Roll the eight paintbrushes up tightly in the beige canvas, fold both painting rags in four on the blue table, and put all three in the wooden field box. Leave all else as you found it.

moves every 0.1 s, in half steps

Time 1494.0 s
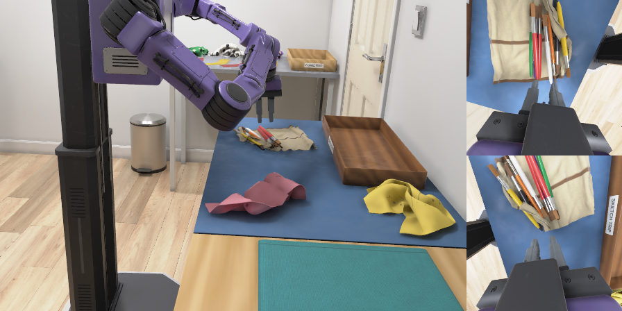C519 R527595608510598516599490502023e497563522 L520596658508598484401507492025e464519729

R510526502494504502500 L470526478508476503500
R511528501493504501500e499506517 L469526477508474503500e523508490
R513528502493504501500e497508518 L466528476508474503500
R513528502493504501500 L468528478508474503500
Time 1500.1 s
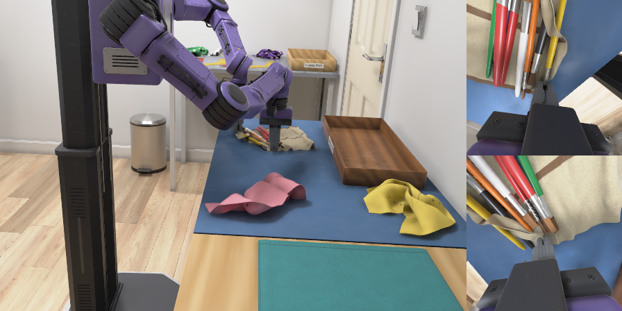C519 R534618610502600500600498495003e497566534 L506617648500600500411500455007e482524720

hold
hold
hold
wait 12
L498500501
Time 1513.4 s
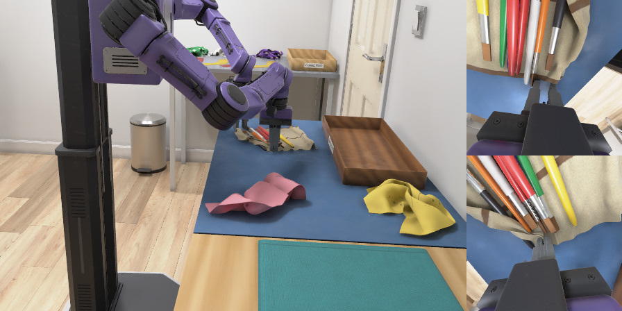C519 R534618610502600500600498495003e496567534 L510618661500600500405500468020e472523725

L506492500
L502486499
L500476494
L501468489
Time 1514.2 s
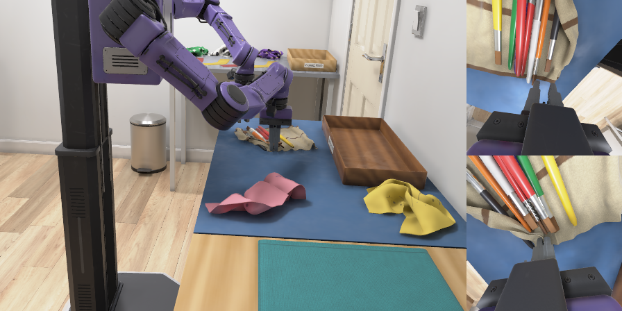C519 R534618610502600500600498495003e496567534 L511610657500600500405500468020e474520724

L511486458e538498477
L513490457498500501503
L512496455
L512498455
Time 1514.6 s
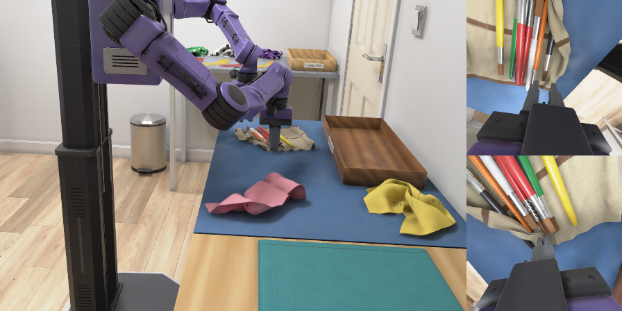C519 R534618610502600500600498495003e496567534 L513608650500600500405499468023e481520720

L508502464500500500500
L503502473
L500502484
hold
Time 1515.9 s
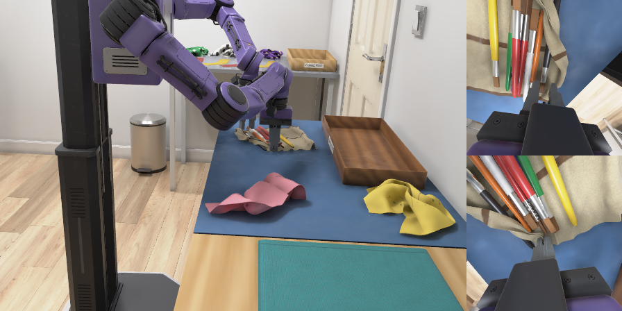C519 R534618610502600500600498495003e496567534 L514613645499600500405499469023e487521716

L501526504e500514500
L501522504e498514501
L500518503e498512501
hold
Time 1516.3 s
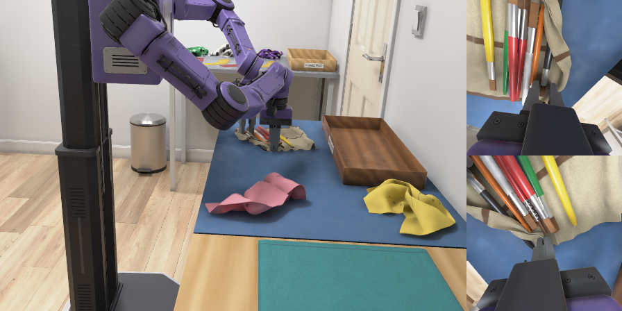C519 R534618610502600500600498495003e496566534 L514616646499600500405499470023e487523716

hold
hold
hold
hold
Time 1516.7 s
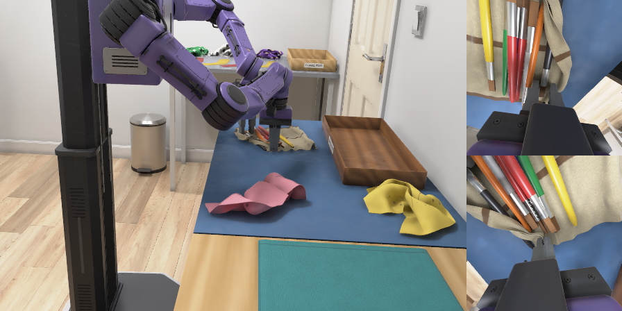C519 R534618610502600500600498495003e496567534 L514617646500600500405500470023e487524716

L500500500
hold
L500500500500500500495
hold
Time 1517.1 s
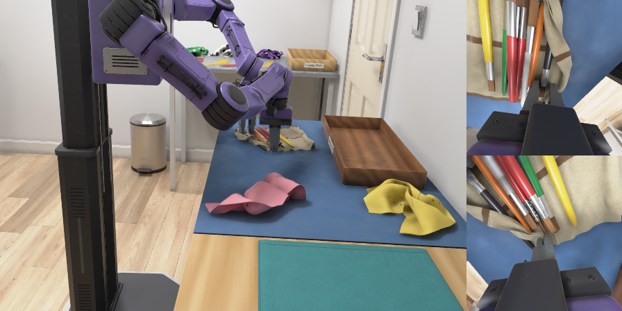C519 R534618610502600500600498495003e496567534 L514617646500600500405499470018e487524716

hold
hold
L500500500500500500495
hold
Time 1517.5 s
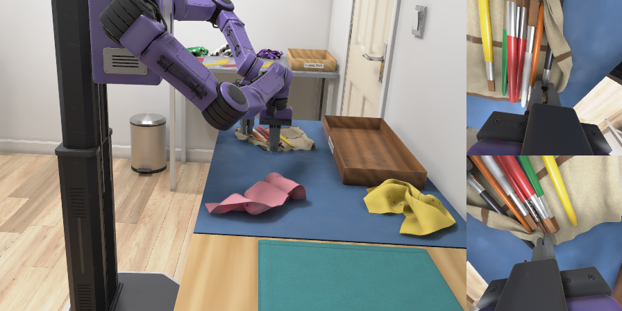C519 R534618610502600500600498495003e496567534 L514617646500600500405499470013e487524716

L500500500500500500497
hold
L499500498500500500497
hold
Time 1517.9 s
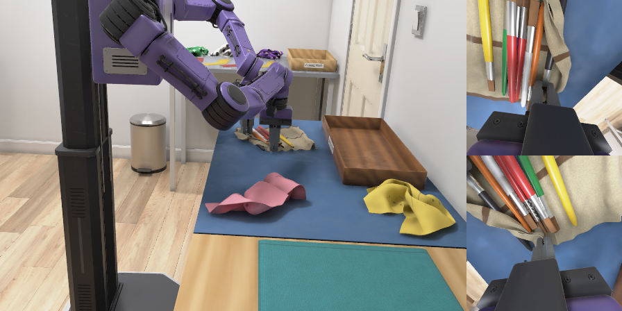C519 R534618610502600500600498495003e496567534 L514617646500600500405499470011e487524716

L500500500500500500497
L500500500
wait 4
L498498501
L498498504
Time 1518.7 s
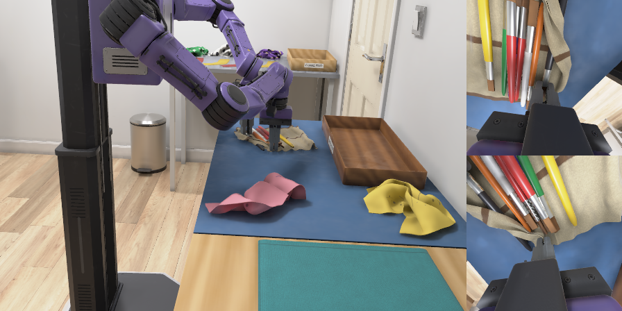C519 R534618610502600500600498495003e496567534 L514617646500600500405500470011e487524716

L498496507
L496494511
L495492512
L493490517
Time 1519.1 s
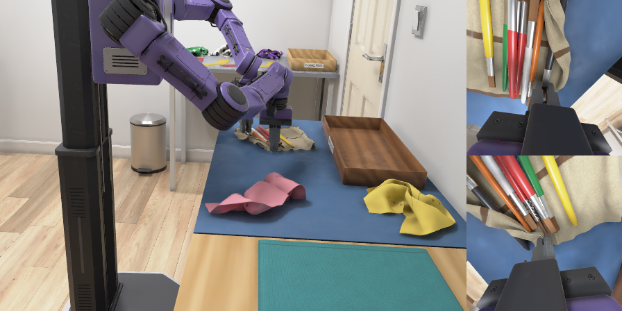C519 R534618610502600500600498495003e496567534 L513616648500600500405500470011e485523717

L493492519
L494494521
L494496521
L494496521
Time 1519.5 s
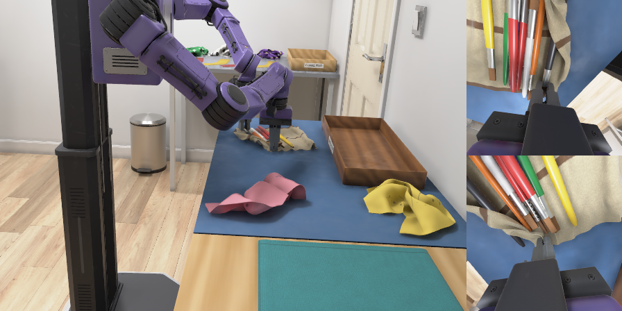C519 R534618610502600500600498495003e496567534 L512615652500600500405500470011e482522720

L493496522
L493496522
L493498522
L493498522
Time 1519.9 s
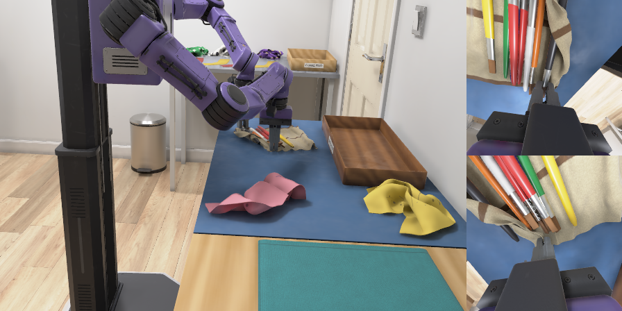C519 R534618610502600500600498495003e496567534 L511615655500600500405500470011e478522722

L494498521
L494498521
L494500521
L493500522
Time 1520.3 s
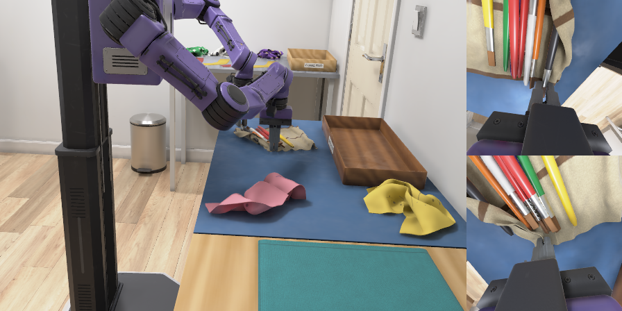C519 R534618610502600500600498495003e496567534 L510614659500600500405499470011e474522724

L494500521
L494498521
L496500520
L494500518
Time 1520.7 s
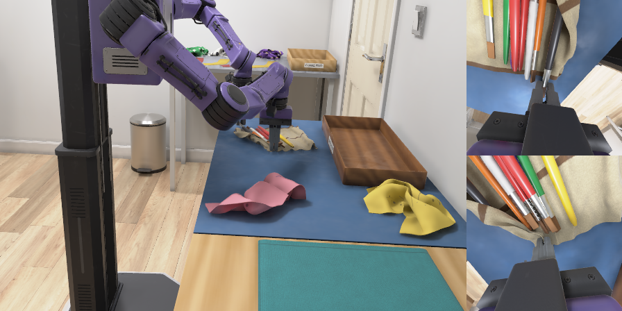C519 R534618610502600500600498495003e496567534 L509614662500600500405500470011e470522726

L496500514
hold
hold
hold
L500500503
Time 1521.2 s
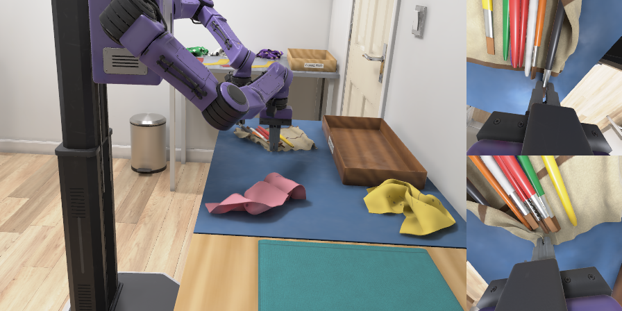C519 R534618610502600500600498495003e496567534 L508614664500600500405499470011e468522727

L498500507
L495500512
L494500518
L493498525
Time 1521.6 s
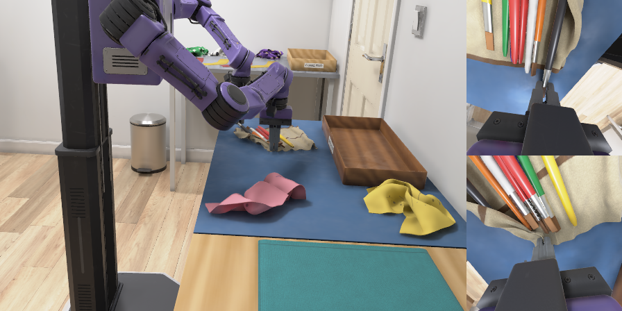C519 R534618610502600500600498495003e496567534 L508614666500600500405500470011e466522728

L491496532
L490492538
L493488538
L499478530500502500500
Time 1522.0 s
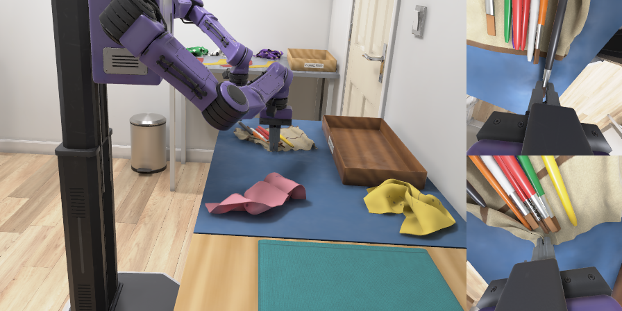C519 R534618610502600500600498495003e496567534 L506613672500600499405500470011e458522730

L507468518
L517462507500504500500
L523464502
L532472494501504502500
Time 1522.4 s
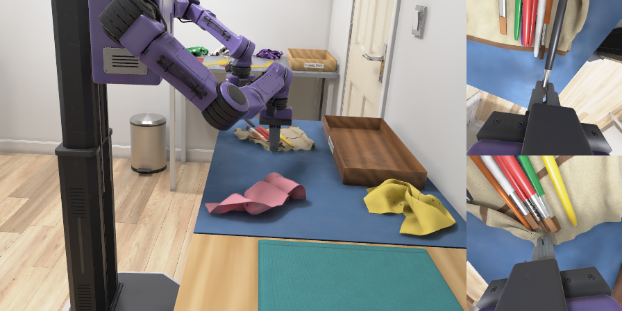C519 R534618610502600500600498495003e496567534 L508607674500600499404500471011e455521731

L536482487
L541490480
Re500500500 L541494475500502500500e548496485
L540496473
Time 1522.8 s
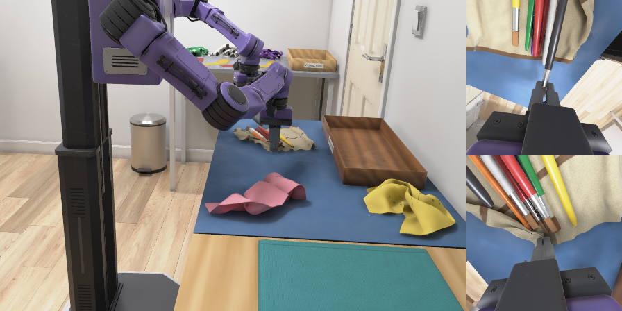C519 R534618610502600500600498495003e496567534 L516605670499600500404499473011e463520729

L539498471500502500500
L539498471500502500500
L539498471499504498500
L539500471
